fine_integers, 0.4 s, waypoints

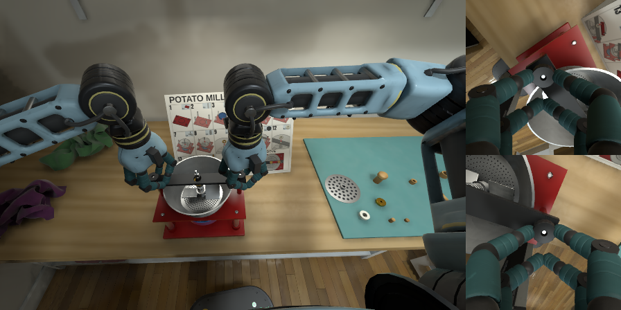R 360 -76 1048, -1 -2 -100, 25 -97 2, 17, tips 18 -16 131, 19 18 131, -19 6 127, -19 -6 127. L 393 122 1049, 0 -1 -100, 76 -66 0, 18, tips 19 17 130, 19 -17 131, -19 -6 128, -19 6 127. Base. Camera 131 -13 1411, 64 -11 -76, -16 -99 0
36041,-7617,104797,30994,3856,-135,1705,1792,-1570,13054,1857,1755,13064,-1857,562,12716,-1857,-575,12706,39318,12161,104904,28540,13028,-65,1764,1880,1662,13025,1857,-1722,13074,-1857,-554,12758,-1857,559,12741,0,0,0

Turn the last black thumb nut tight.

36542,-5794,104846,28835,-12250,-203,237,1813,-127,12469,1857,-441,12065,-1857,-480,12158,-1857,465,12150,38766,13971,104940,31183,-3404,-47,283,1871,381,12471,1857,430,12073,-1857,655,12140,-1857,-537,12176,0,14,0
